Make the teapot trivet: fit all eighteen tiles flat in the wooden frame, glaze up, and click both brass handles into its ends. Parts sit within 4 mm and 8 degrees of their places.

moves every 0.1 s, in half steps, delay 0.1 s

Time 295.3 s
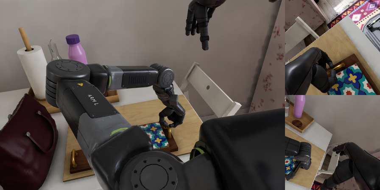C535 R535552392500600500485500599096t515488623i521606624m504606625r487607622l472604602e615525375 L516639396463592488411461476000t517465607i519446608m506455563r490458556l478458551e453562355

L502504500
L502508500
L500510498
L500510498
L500510498
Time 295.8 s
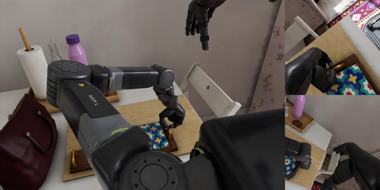C535 R535552392500600500485500599096t515488623i521606624m504606625r487607622l472604602e615525375 L516641397463592488411461476000t517465607i519446608m506455563r490458556l478458551e453563355

L500512496
L498516496
L496518496
L496522496
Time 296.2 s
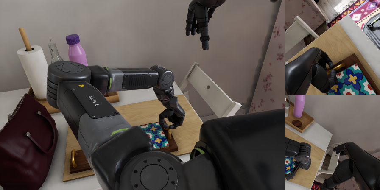C535 R536552392500600500485500599096t515488623i521606624m504606625r487607622l472604602e615525375 L516641397463592489411462476000t517466606i519447607m506455563r490458556l478458551e453563355

L496524494
hold
L498516496
L500510496
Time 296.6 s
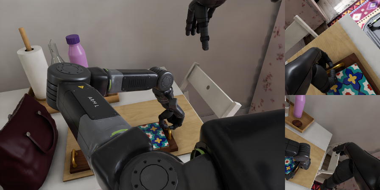C535 R535552392500600500485500599096t515488623i521606624m504606625r487607622l472604602e615525375 L516642397463592489411462475000t518464604i519448607m506455563r490458556l478458551e453564355

L502504498
L504498498
L504492498
L504490498
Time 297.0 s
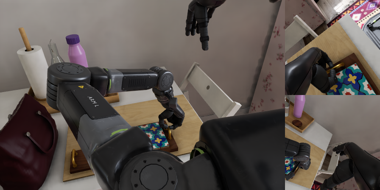C535 R535552393500600500485500599096t515488623i521606624m504606625r487607622l472604602e615525375 L516642397463592488411461476000t517464605i519447608m506455563r490458556l478458551e453564355

hold
L504492498
hold
hold
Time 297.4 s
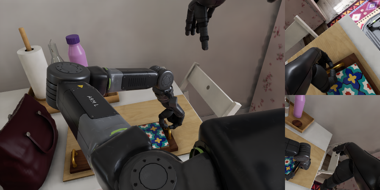C535 R535552392500600500485500599096t515488623i521606624m504606625r487607622l472604602e615525375 L516641396463592488411461476000t517464606i519447609m506455563r490458556l478458551e453564355

hold
L504500500
L504504500
L504504500
hold
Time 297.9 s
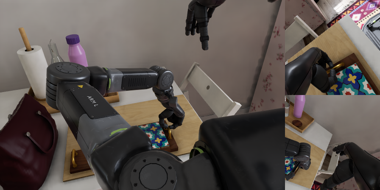C535 R535552392500600500485500599096t515488623i521606624m504606625r487607622l472604602e615525375 L516642396463592488411461476000t517464606i519447608m506455563r490458556l478458551e453564355

hold
Lt501494497i502506496
Lt500499500i500501500
Lt500501500i500499500
Lt500502499i499498500
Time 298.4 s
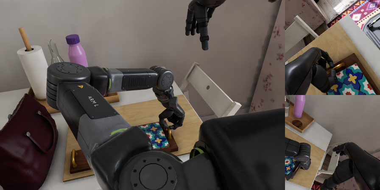C535 R535552392500600500485500599096t515488623i521606624m504606625r487607622l472604602e615525375 L516641397463592488411462476000t518465606i519447609m506455563r490458556l478458551e453564355

Lt500502500i499497500
Lt500503500i499497500
Lt500506501i499491499m500501504r500500503l500501503
Lt500503500m500500506r500501504
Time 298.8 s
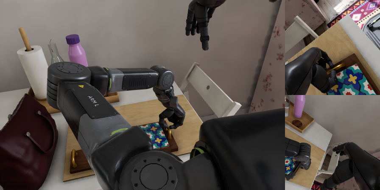C535 R535552392500600500485500599096t515488623i521606624m504606625r487607622l472604602e615525375 L516641397463592488411461476003t518467606i518444609m506455563r490458556l478458551e453564355

Lt500501500i499495499m500500506r500503504l501502506
Lt500499500i500499500m500500506r500501505
L502502498t500499500m500501505r500500504l500500503
Lm500500502r500499503l500500502
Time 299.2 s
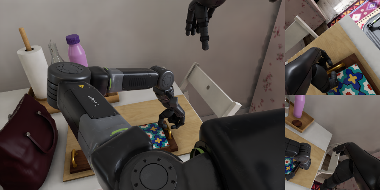C535 R535552392500600500485500599096t515488623i521606624m504606625r487607622l472604602e615525375 L516641397463592488411461476009t517470606i518436608m506456570r490460561l479461556e453564355

L504496500m500500502r500500502l500500502
L508486500r500500502e504486502
L512472502e508478504
L516464502r500500501e510476504
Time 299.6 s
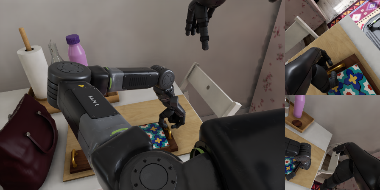C535 R535552392500600500485500599096t515488623i521606624m504606625r487607622l472604602e615525375 L517640397463592488411461476008t518470606i518437608m507457574r490459565l478460559e454562356

L514468504
L508484500
hold
hold
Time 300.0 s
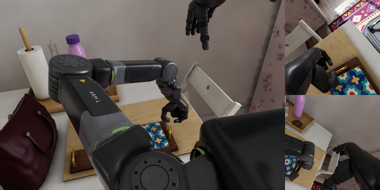C535 R536552392500600500485500599096t515488623i521606624m504606625r487607622l472604602e615525375 L519635397463592488411461476008t518469606i518437608m507457574r490459566l478460559e455560356

hold
L488502496
L474502490500500498500
L448502482502502498500
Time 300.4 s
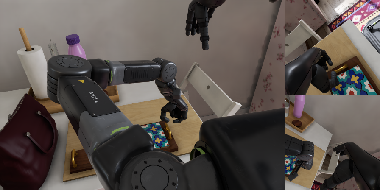C535 R536552392500600500485500599096t515488623i521606624m504606625r487607622l472604602e615525375 L517635397463592488411462476008t518469606i518437608m507457574r490459566l478460559e453560354

L428502476502502498500
L408502470502502498500e434496440
L400502466
L396502466500502498500
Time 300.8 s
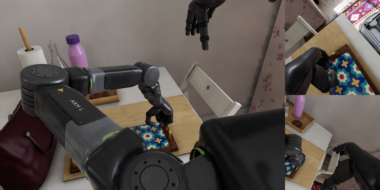C535 R535552392500600500485500599096t515488623i521606624m504606625r487607622l472604602e616525375 L500635391465593490410464476008t518469606i518437608m507457574r490459566l478460559e440560343

L396504466500502498500
L396502466500502498500
L396502466e452504420
L398502466500502498500e460504422
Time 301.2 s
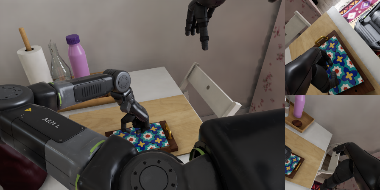C535 R535552392500600500485500599096t515488623i521606624m504606625r487607622l472604602e616525375 L478635385466594491409465477008t518469606i518437608m507457574r490459566l478460559e428563326

L396502466e464506420
L396502466500502498500
L396504466
L398502468502502498500
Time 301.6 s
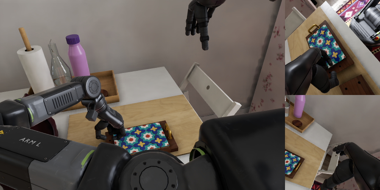C535 R535552392500600500485500599096t515488623i521606624m504606625r487607622l472604602e616525375 L457636378468594492408467478008t518469606i518437608m507457574r490459566l478460559e422565311

L398502468
L408504470
L422508474500500500500
L446510482500502498500
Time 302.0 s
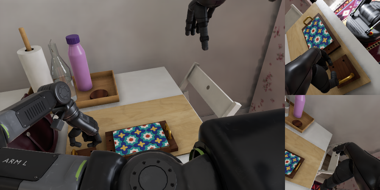C535 R535552392500600500485500599096t515488623i521606624m504606625r487607622l472604602e616525375 L438636372469595493408469479008t518469606i518437608m507457574r490459566l478460559e419567300

L466514488
L486510494
hold
hold
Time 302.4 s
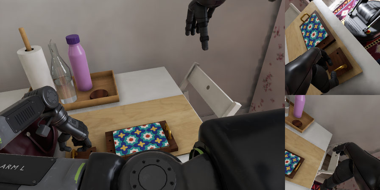C535 R535552392500600500485500599096t515488623i521606624m504606625r487607622l472604602e616525375 L433638371470595493407469479008t518469606i518437608m507457574r490459566l478460559e419568298

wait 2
L498512498
L496522498
L494526498
L496520498
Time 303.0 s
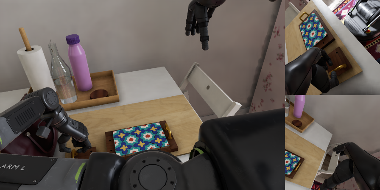C535 R535552392500600500485500599096t515488623i521606624m504606625r487607622l472604602e616525375 L433641370470595493407469480008t518469606i518437608m507457574r490459566l478460559e419569299

L498512498
hold
hold
hold
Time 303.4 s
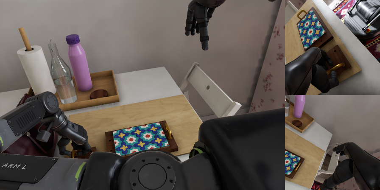C535 R535552392500600500485500599096t515488623i521606624m504606625r487607622l472604602e616525375 L432643370470595493407469479008t518469606i518437608m507457574r490459566l478460559e419569299

hold
Lt500497500i500503500
Lt500495500i500505500
Li500505500
Li501505500
Li501505500
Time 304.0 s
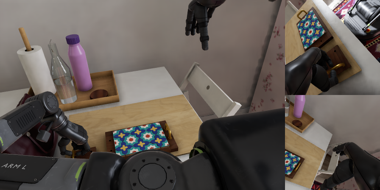C535 R535552392500600500485500599096t515488623i521606624m504606625r487607622l472604602e616525375 L432643370470595493407469479001t518465606i518441608m507457574r490459566l478460559e419569299

Lt500499500i501505500
Lt500503500i500505500
Lt500499499i500502499
Lt501493496i501505496m500500497r500500498l501500498
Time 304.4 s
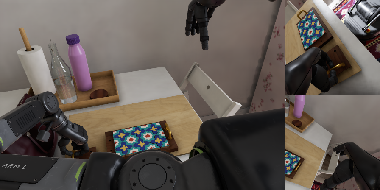C535 R535552392500600500485500599096t515488623i521606624m504606625r487607622l472604602e616525375 L432643370470595493407469479000t517466607i519446609m507457574r490459566l478460559e419569299

Lt501488493i502508493r500500497
Lt501488494i502510493m500500497r500500497l501500497
Lt501488494i502512493m500500497r500500497
Lm500500497r500500497l500500498
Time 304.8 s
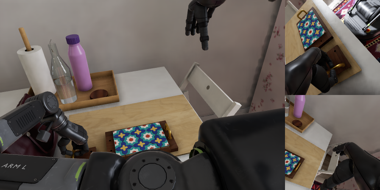C535 R535552392500600500485500599096t515488623i521606624m504606625r487607622l472604602e616525375 L432643370470595493407469479000t518464606i520446608m507456571r490460563l479460557e419569299

L502494498t501488494m500500497r500500497l500500498
L502490498m500500497r500500497l500499498
L502482500
L504476500m500500497r500499497l500499498
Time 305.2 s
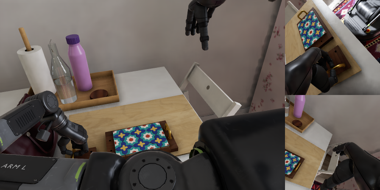C535 R535552392500600500485500599096t515488623i521606624m504606625r487607622l472604602e616525375 L432642370470595493407469479000t518464606i520446608m507456567r490460559l479460554e419569298

L510466504
L522464508e500486506
L548474520i501512492m500499498r500499499l500499498e504484524
L574488532e506486538
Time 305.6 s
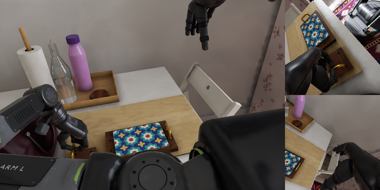C535 R535552392500600500485500599096t515488623i521606624m504606625r487607622l472604602e616525375 L435635372470595493407469479000t518464606i520446608m507456564r490459557l478459552e419567300

L596496542e512486560
L604500546r499499499
L594500542
L574504530
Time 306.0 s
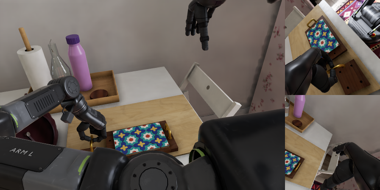C535 R535552392500600500485500599096t515488623i521606624m504606625r487607622l472604602e616525375 L451634379470595493407469480000t517464606i520446609m507455563r490458556l478458551e421565309

L546510518
L528514510
L512516504
L504514500
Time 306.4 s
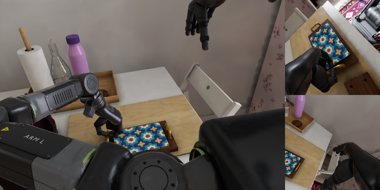C535 R535552392500600500485500599096t515488623i521606624m504606625r487607622l472604602e616525375 L461636384470595493407469480000t517464606i520446609m507455563r490457556l478458551e424565317

L502510500
hold
hold
hold
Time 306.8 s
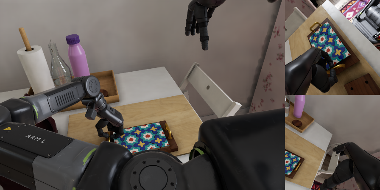C535 R535552392500600500485500599096t515488623i521606624m504606625r487607622l472604602e616525375 L462638385470595493407469479000t517464606i520446609m507455563r490457556l478458551e424565318

L500502498498492494500
L500502498496484490500
L500502498498486492500
hold
hold
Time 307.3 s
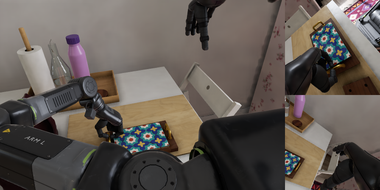C535 R535552392500600500485500599096t515488623i521606624m504606625r487607622l472604602e616525375 L462638384475596489408473473000t517464606i520446609m507455563r490457556l478458551e424566317

L502502500
hold
L502504498
L502504498
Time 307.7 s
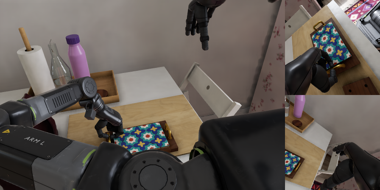C535 R535552392500600500485500599096t515488623i521606624m504606625r487607622l472604602e616525375 L462639385475596490408473473000t517464606i520446609m507455563r490457556l478458551e424566317

L502504498t503489494i502512491
L502504498
hold
L502504498
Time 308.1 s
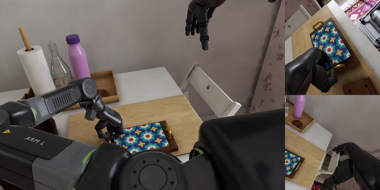C535 R535552392500600500485500599096t515488623i521606624m504606625r487607622l472604602e616525375 L462639384475596490408473473000t518464606i519446608m507455563r490457556l478458551e424567317

hold
L502504500
hold
hold
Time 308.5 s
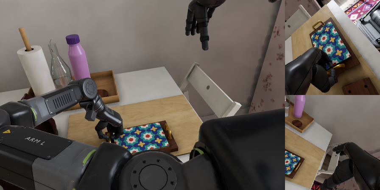C535 R535552392500600500485500599096t515488623i521606624m504606625r487607622l472604602e616525375 L462639384475596490408473473000t518464606i519447608m507455563r490457556l478458551e424567317

hold
L500500498
L500496498
L502492500
L502490500
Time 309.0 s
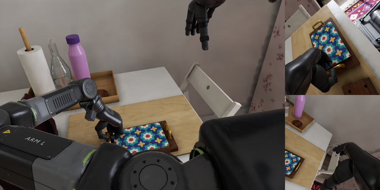C535 R535552392500600500485500599096t515488623i521606624m504606625r487607622l472604602e616525375 L462639384475596489408473473000t518464606i519446608m507455563r490457556l478458551e424567317

hold
L502496498
hold
hold
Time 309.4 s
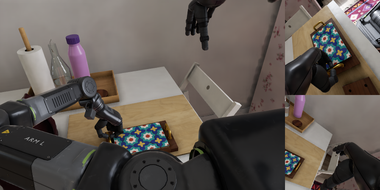C535 R535552392500600500485500599096t515488623i521606624m504606625r487607622l472604602e616525375 L462638384475596490408473473000t519464606i519447608m507455563r490457556l478458551e423566317

hold
L502502498492506500500
L502502498486510500500
L504504500484514500500e514492534
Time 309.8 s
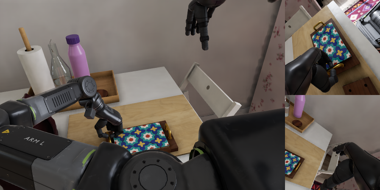C535 R535552392500600500485500599096t515488623i521606624m504606625r487607622l472604602e616525375 L462638384475596488407473474000t519464606i519447608m507455563r490457556l478458551e424566318

L504502500484514500500t501489495
hold
L502500498
hold
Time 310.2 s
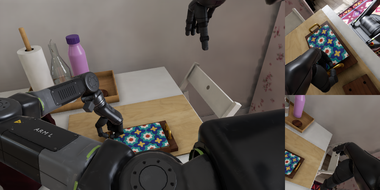C535 R535552393500600500485500599096t515488623i521606624m504606625r487607622l472604602e616526375 L462638384474595481405471485000t519464606i519447608m507455563r490457556l478458551e426565324

L502502498
L502504500
L502504500
L502504498
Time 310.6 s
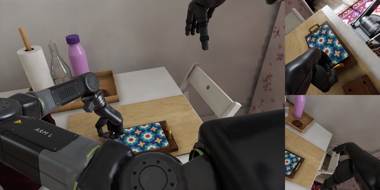C535 R535552392500600500485500599096t515488623i521606624m504606625r487607622l472604602e616526375 L462639384474595481405471485000t519464606i519447608m507455563r490457556l478458551e426566324

L502504498
hold
L502504500
hold
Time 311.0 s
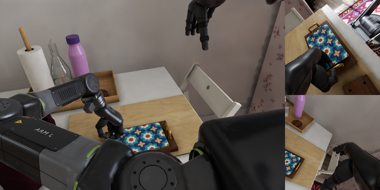C535 R535552392500600500485500599096t515488623i521606624m504606625r487607622l472604602e616526375 L462639384474595481405471485000t519464606i519447608m507455563r490457556l478458551e426566324

L502504498
hold
hold
Lt500489495i503512491
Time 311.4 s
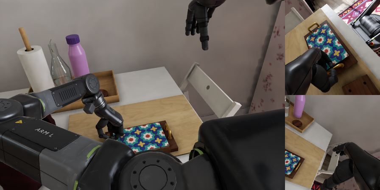C535 R535552392500600500485500599096t515488623i521606624m504606625r487607622l472604602e616526375 L462640384474595481405471485000t519464606i519447608m507455563r490457556l478458551e426566324

hold
hold
L502504500
L502508500
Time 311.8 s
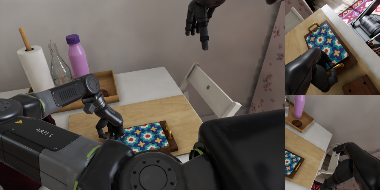C535 R535552392500600500485500599096t515488623i521606624m504606625r487607622l472604602e616526375 L462640384474595481405471485000t519463606i519446608m507455563r490457556l478458551e426566324

L502510498
L502510498
L500510498
L500512498
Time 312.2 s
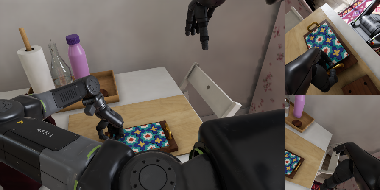C535 R535552392500600500485500599096t515488623i521606624m504606625r487607622l472604602e616526375 L462641384474595481405471485000t518463606i519447608m507455563r490457556l478458551e427567324

L498516496
L498518494
L498522494
L498524494
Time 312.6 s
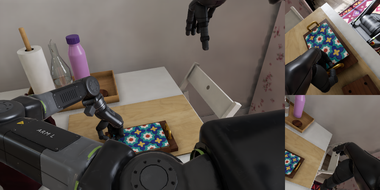C535 R535552392500600500485500599096t515488623i521606624m504606625r487607622l472604602e615526375 L462642384474595481405471485000t518464605i519447606m507455563r490457556l478458551e427567324

Lt500490497
Lt501488495i502510495
L500512496
L500504496
L502498498
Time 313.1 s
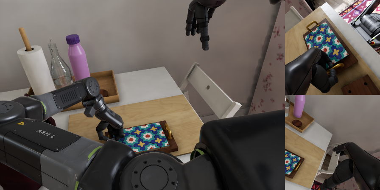C535 R535552392500600500485500599096t515488623i521606624m504606625r487607622l472604602e615526375 L462642384474595481405471485000t519464604i519447606m507455563r490457556l478458551e426568324

L502494498
L502490498
L502488498
hold
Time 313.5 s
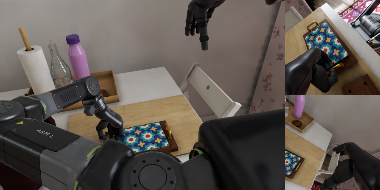C535 R535552393500600500485500599096t515488623i521606624m504606625r487607622l472604602e616526375 L462642384474595481405471485000t518463606i519446608m507455563r490457556l478458551e426567324

Li503512492
hold
hold
L502502500
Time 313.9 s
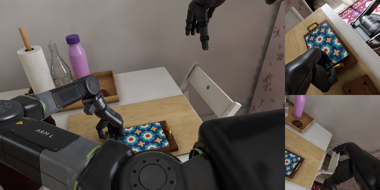C535 R535552392500600500485500599096t515488623i521606624m504606625r487607622l472604602e616525375 L462641384474595481405471485000t518463606i519446608m507455563r490457556l478458551e426567324

L502506500
hold
hold
Lt500492495i502509494
Lt500497498i501503498
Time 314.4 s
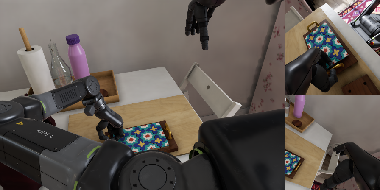C535 R535552392500600500485500599096t515488623i521606624m504606625r487607622l472604602e616526375 L462642384474595481405471485000t518463606i519446608m507455563r490457556l478458551e426567324

Lt500501500i500499500
L502500498t500501500
Lt500502500i499498500
Lt500502500i500498500
Lt500506500i499493500m500500502r500501502l500501501
Lt499510500i499488499m500501506r501503503l501503503
